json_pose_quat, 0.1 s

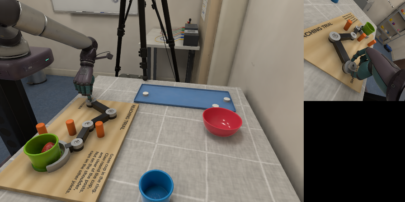R 437 -42 66, -1 0 -100, 9 -100 0, 18, tips 6 24 125, 24 69 125, 6 45 70, -10 41 63, -21 40 56. Base. Camera 844 -728 498, -14 84 -52, 98 17 1
{"arm": {"position": [0.437, -0.042, 0.066], "rotation": [0.001, -0.999, -0.044, 0.003], "gripper": 0.018, "thumb": [0.006, 0.024, 0.125], "index": [0.024, 0.069, 0.125], "middle": [0.006, 0.045, 0.070], "ring": [-0.010, 0.041, 0.063], "little": [-0.021, 0.040, 0.056]}, "base": [0.000, 0.000, 0.000]}

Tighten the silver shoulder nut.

{"arm": {"position": [0.437, -0.042, 0.067], "gripper": 0.006, "thumb": [-0.003, 0.033, 0.124], "index": [0.032, 0.061, 0.124], "middle": [0.006, 0.045, 0.069]}}
